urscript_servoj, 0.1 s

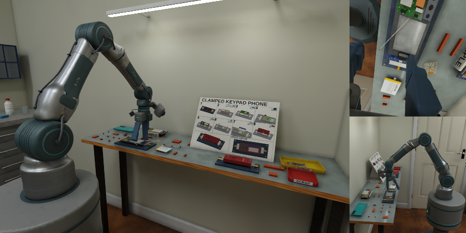R joints 3 28 107 0 45 88, 553 -27 51, 0 0 -100, 100 -1 0, 85. Torso joints 29. Base. Camera -332 -635 405, 88 42 -22, 43 -90 1
servoj([0.0511, 0.4854, 1.8620, -0.0019, 0.7862, 1.5325])
rq_move(13)
set_torso([0.029])
set_base([0.000, 0.000, 0.0000])

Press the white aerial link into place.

servoj([0.0520, 0.4845, 1.8626, -0.0021, 0.7857, 1.5321])
